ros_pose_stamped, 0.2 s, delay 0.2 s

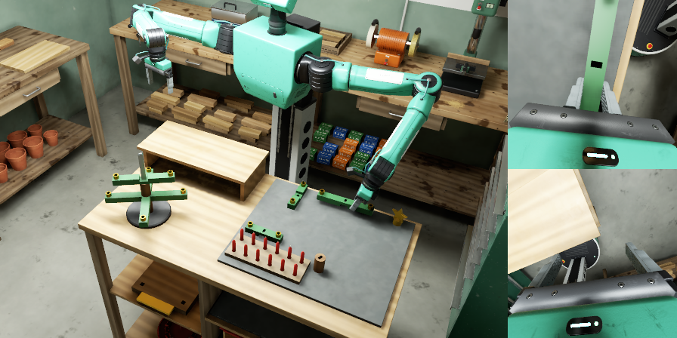R 462 -279 317, 0 0 -100, 0 -100 0, 110. L 283 584 48, 8 -31 -95, -97 -25 0, 29. Base. Camera 1618 1147 1319, -61 -49 -62, -64 77 2
right_pose: {position: {x: 0.4620, y: -0.2787, z: 0.3166}, orientation: {x: 1.000, y: 0.000, z: -0.001, w: 0.000}}
right_gripper: {position: 0.1100}
left_pose: {position: {x: 0.2829, y: 0.5844, z: 0.0478}, orientation: {x: 0.781, y: -0.603, z: 0.130, w: 0.098}}
left_gripper: {position: 0.0292}
base: {forward: 0.0000, left: 0.0000, turn_left: 0.000}

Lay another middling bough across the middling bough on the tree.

right_pose: {position: {x: 0.4614, y: -0.2792, z: 0.3168}, orientation: {x: 1.000, y: 0.000, z: -0.001, w: 0.000}}
left_pose: {position: {x: 0.2828, y: 0.5844, z: 0.1171}, orientation: {x: 0.781, y: -0.603, z: 0.131, w: 0.098}}
left_gripper: {position: 0.0000}
